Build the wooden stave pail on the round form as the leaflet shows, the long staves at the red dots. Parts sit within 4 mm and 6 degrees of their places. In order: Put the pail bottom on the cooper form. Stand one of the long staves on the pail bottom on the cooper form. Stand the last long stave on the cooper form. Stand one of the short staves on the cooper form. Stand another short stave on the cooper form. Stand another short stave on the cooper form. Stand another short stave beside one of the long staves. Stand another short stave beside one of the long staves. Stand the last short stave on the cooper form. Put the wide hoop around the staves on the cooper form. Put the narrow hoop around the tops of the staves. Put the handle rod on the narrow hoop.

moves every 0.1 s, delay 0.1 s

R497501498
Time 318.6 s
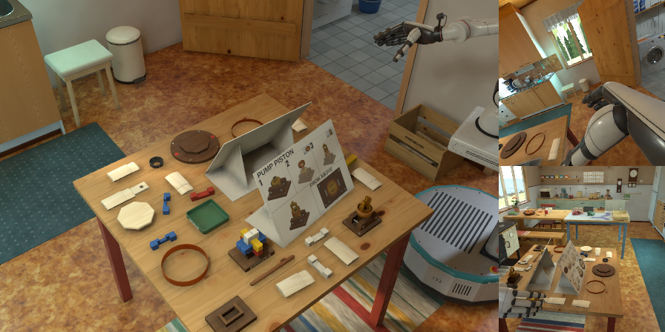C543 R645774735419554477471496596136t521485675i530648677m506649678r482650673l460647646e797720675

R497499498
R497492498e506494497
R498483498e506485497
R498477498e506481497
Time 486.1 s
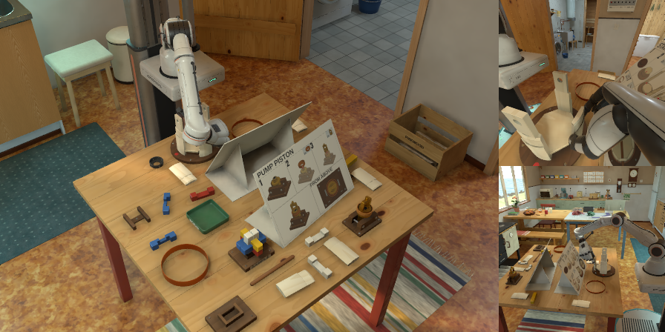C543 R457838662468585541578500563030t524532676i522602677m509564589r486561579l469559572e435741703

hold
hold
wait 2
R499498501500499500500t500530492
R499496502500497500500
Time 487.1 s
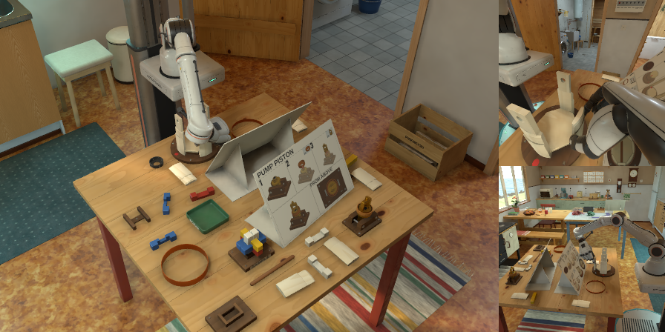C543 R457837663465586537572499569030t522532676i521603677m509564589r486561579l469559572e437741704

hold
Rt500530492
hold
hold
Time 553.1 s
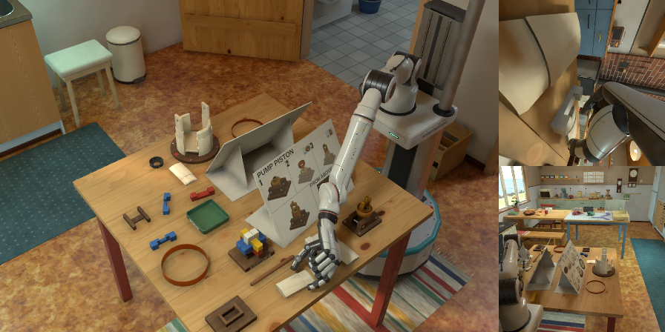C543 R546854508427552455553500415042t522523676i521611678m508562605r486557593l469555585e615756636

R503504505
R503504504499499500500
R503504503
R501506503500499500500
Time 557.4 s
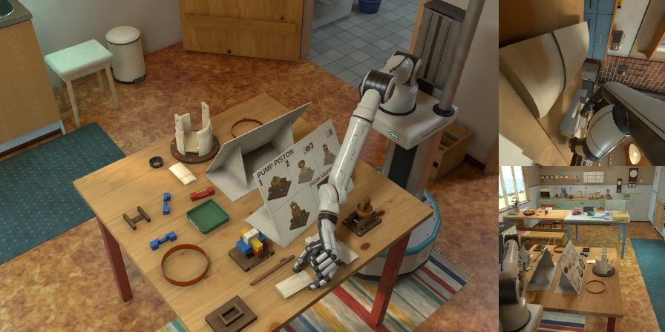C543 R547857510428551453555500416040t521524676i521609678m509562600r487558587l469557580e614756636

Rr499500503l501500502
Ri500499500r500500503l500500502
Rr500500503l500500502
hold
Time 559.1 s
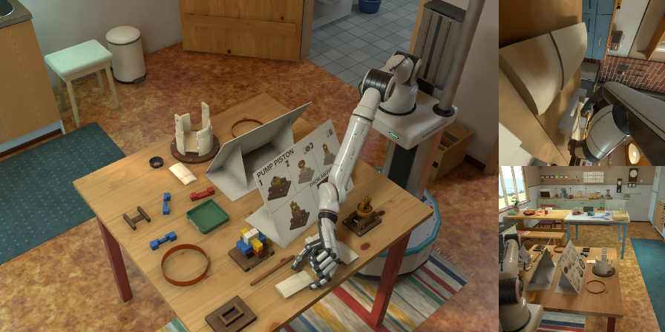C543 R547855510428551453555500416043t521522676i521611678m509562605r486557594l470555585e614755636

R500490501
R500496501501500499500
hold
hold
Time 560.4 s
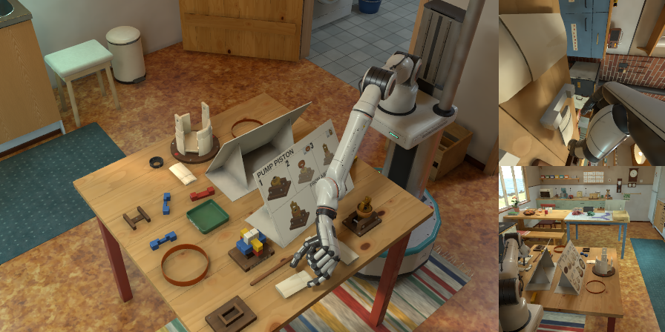C543 R545850508430556455554500416043t521522676i521611678m509562605r486557594l470555585e614753637

R498507501500500499500
R500506501
hold
R501501501
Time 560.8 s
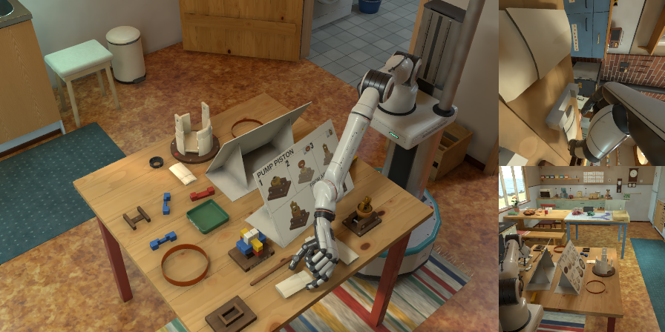C543 R544853508431557455554500416043t521522676i521611678m509562605r486557594l470555585e613756637

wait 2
R501501502
R501503503
R501505503500499500500
R501506503
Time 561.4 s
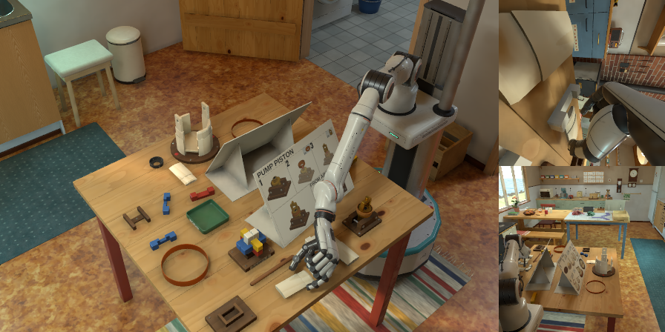C543 R545854508431557455554500416043t521522676i521611678m509562605r486557594l470555585e613756636

R501505503500499500500
R501505503
R501505502
R501505502
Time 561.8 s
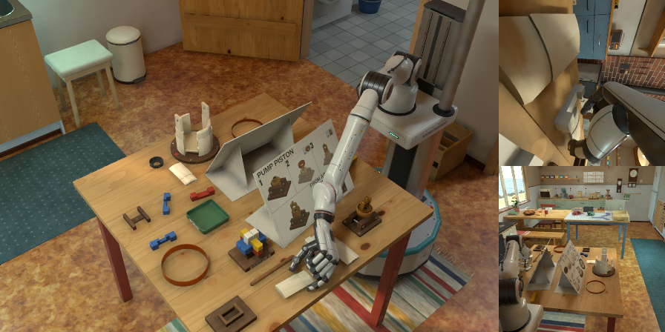C543 R545857509432557455555500417043t521522676i521611678m509562605r486557594l470555585e613757636

R501505501
R500506501
R500506501
R500500502
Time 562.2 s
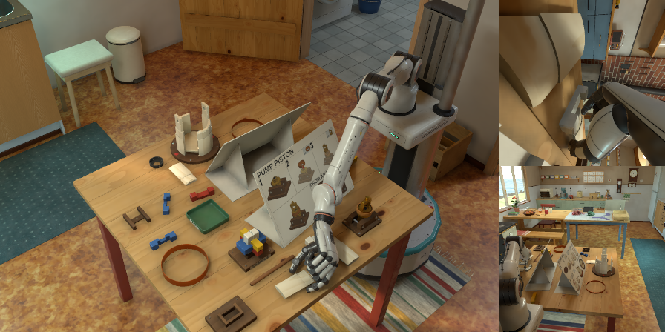C543 R545858509432557454555500417043t520522676i521611678m509562605r486557594l470555585e613759636

hold
Rt502500500
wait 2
R501500501
Rt502500501
hold
R500501502t501504500i500497500
Rt501510500i500491500
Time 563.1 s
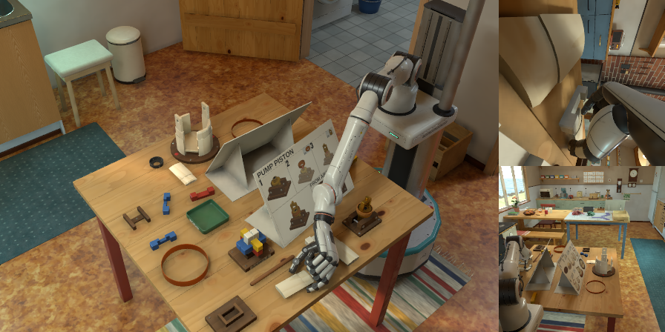C543 R545858509432557454555500417043t521522677i521611678m509562605r486557594l470555585e613759636

Rt501513499i500488500
Rt501501500i500498500
Rt502512498i502489498m500500498r500500498l500500498
Rt503523495i503478495m500500495r500500496l501500496
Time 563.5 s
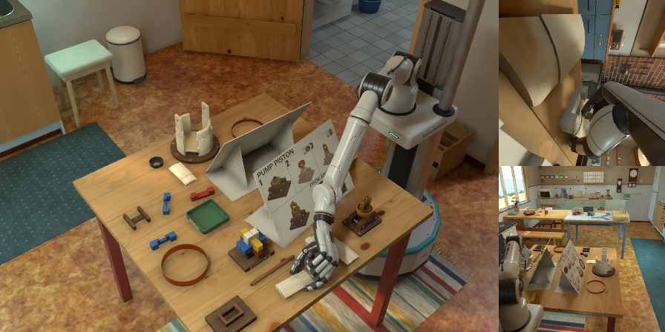C543 R545858509432557454555500417034t520528677i521605678m509562605r486557594l470555584e613759636

Rt504532492i504470492r500500496
Rm500500495r500500496l501501496
Rt503531492i504469492m500500496r500500496l501501496
Rm500500496r500500496
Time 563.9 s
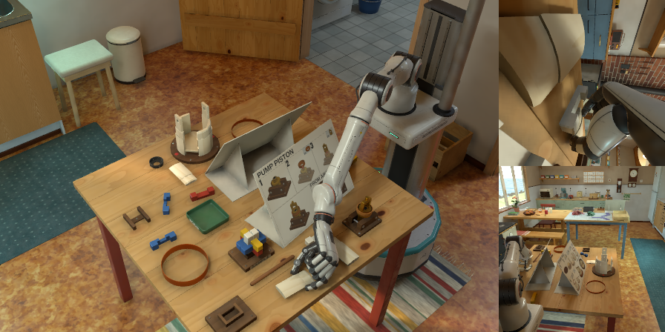C543 R545858509432557454555500417031t521531676i522604678m509562599r486557589l470556580e613759636

Rm500500496r500501496l500501497
R501500501m500500496r500501496l500501497
R501497501m500500496r500501496l500501497
R500490501500499501500m500500496r499501497l500501497
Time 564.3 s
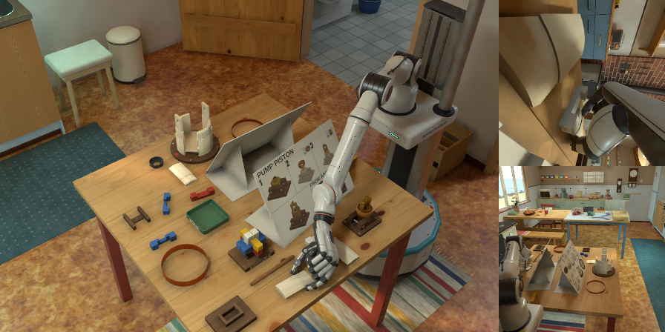C543 R545858509432557454555500417031t521531676i522604678m509562594r486557584l470557576e613759636

R497476499499498503500
R495463497498498504500m500502498r499502498l500501498
R492451496498497507500
R489443496497496510500
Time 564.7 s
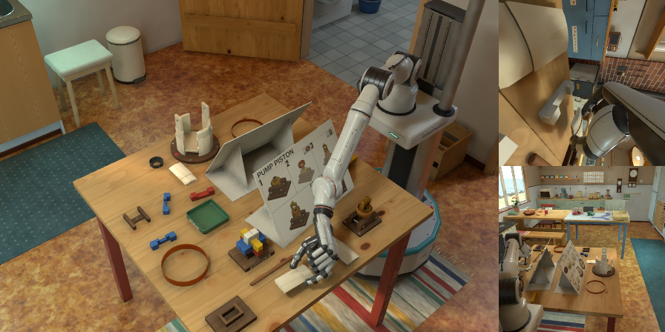C543 R543846507430553452558501418031t521531676i522604678m509563590r486559581l469559573e613754638

R486437496497495513500m500500499r500502499l500501500
R484436499497495514500
R482435502498495516500
R481436506499495517500
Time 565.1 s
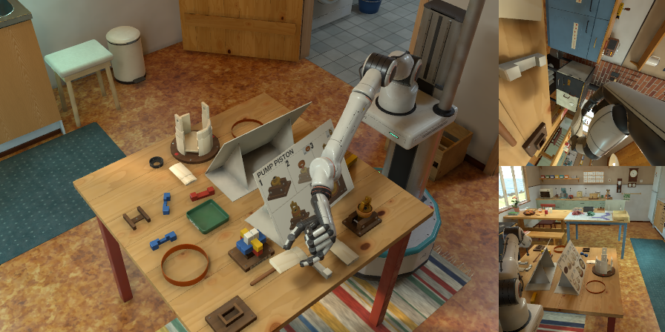C543 R537817506425535444563510423032t521531676i522604678m509564589r486561580l469560572e614743642

R480438511499495519500
R477439516500495521500
R473443522502495522500
R470446527504496523500
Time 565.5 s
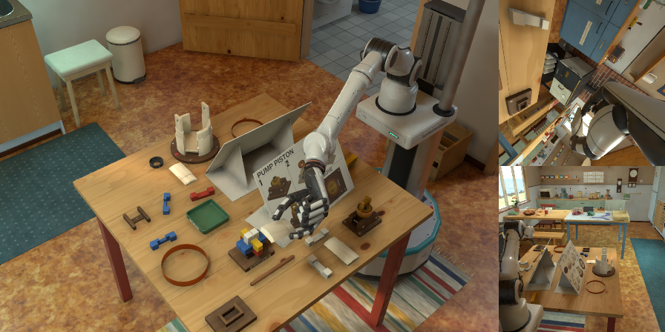C543 R527788510423512438563530428032t521531676i522604678m509564589r486561580l469560572e615733650

R466453533505497524500
R463458538506498525500
R460464543508499525500
R458469547510499525500
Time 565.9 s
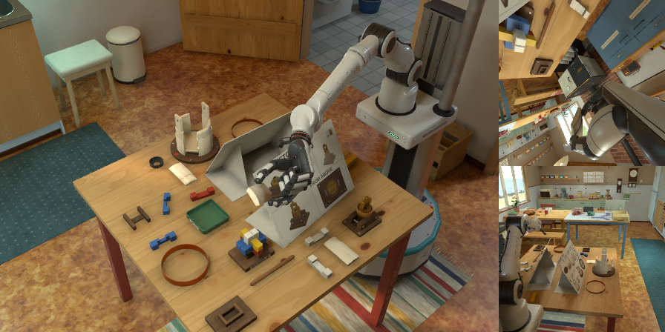C543 R512767525426489434549558435032t521531676i522604678m509564589r486561580l469560572e613724659

R456475551511500525500
R456481554512501524500
R455485557513501523500
R456489557513502522500
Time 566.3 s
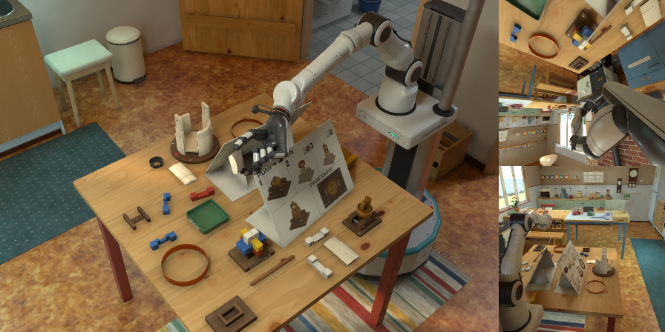C543 R494755547434474430523583448032t521531676i522604678m509564589r486561580l469560572e611719669

R457494559514502521500
R460497559514502519500
R461497561514502518500
R463499562515502518500
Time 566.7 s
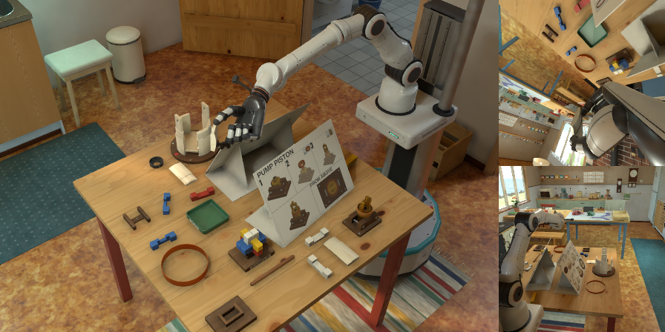C543 R475752573442470424494594468032t521531676i522604678m509564589r486561580l469560572e607717678

R464502564516502517500
R467504564516502516500
R469505563515502515500
R471507565516502514500
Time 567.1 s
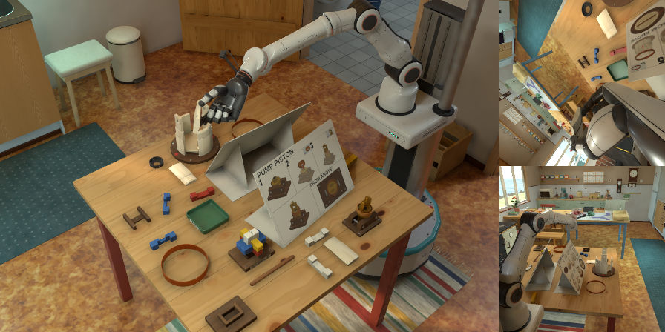C543 R460753601448476418468595492032t521531676i522604678m509564589r486561580l469560572e603716687

R473508566517502513500
R476508567517501513500
R478510567517501512500
R480512568518501512500
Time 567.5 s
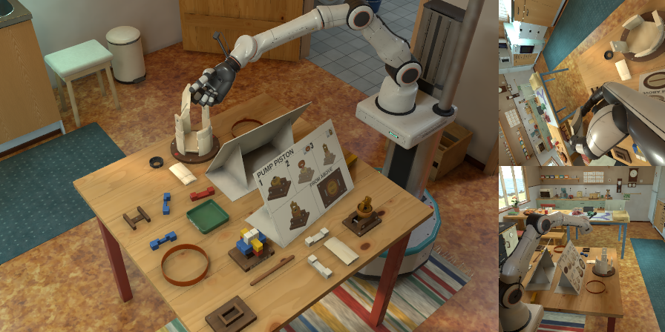C543 R449758630451488413450585516032t521531676i522604678m509564589r486561580l469560572e600717696

R483513565518500511500
R485515567519499510500
R487517567519499509500
R490518567520499509500
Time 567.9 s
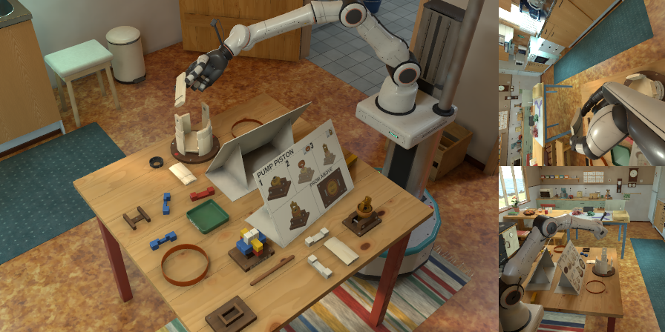C543 R441765659454506412437568538032t521531676i522604678m509564589r486561580l469560572e596719705

R493520564520497509500
R495523564521496508500
R497526561521495507500
R500530559522494507500
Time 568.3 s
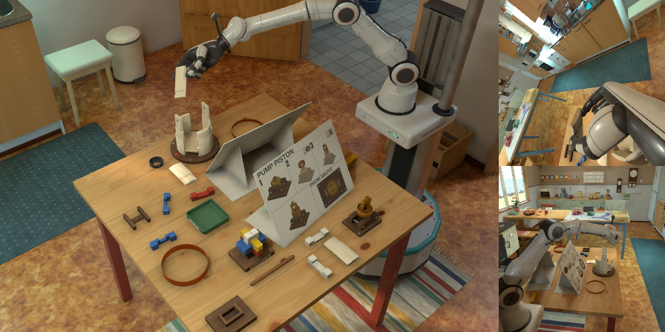C543 R438775688457528414427544551032t521531676i522604678m509564589r486561580l469560572e593723714

R503535554522492506500
R505537546522490505500
R506542537522488504500
R508545526522486504500
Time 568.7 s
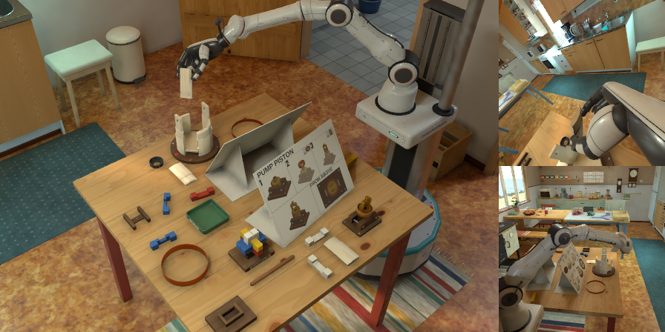C543 R439793711466553423416519551032t521531676i522604678m509564589r486561580l469560572e589729723

R510550512520483503500
R511552500518482502500
R511554488517481502500
R511550479513482502500
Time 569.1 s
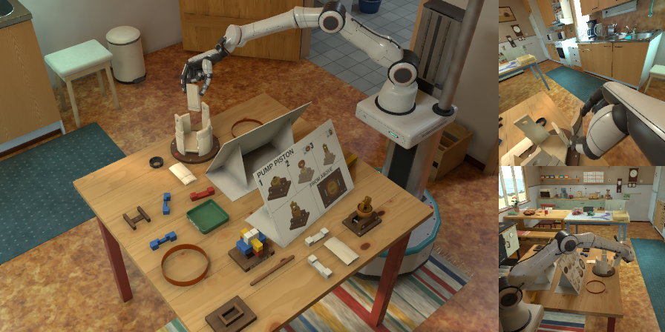C543 R444816716482574435405503530032t521531676i522604678m509564589r486561580l469560572e584738727

R509540478509487501500
R507529481505492500500
R504517487502496500500
R502509492501499500500
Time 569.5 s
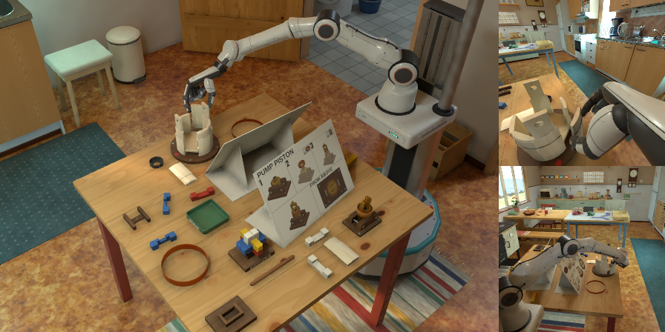C543 R447833707493582443401500512032t521531676i522604678m509564589r486561580l469560572e579745725

R501504497
Rt504530493
hold
hold
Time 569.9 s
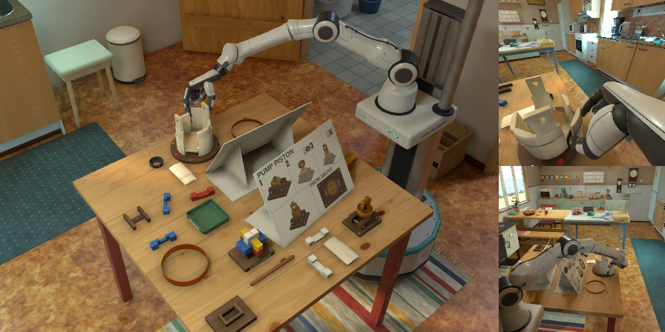C543 R447835706493582443401500512032t522531676i522603678m509564589r486561580l469560572e578746724

hold
hold
R502499499
hold
hold
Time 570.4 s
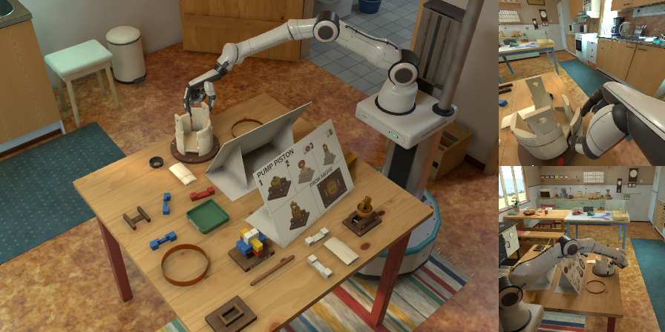C543 R447835706493582443401500512032t522530676i522603678m509564589r486561580l469560572e578746724

R502500500500499500500
hold
hold
R501500498t501531492
R500501496499499501500
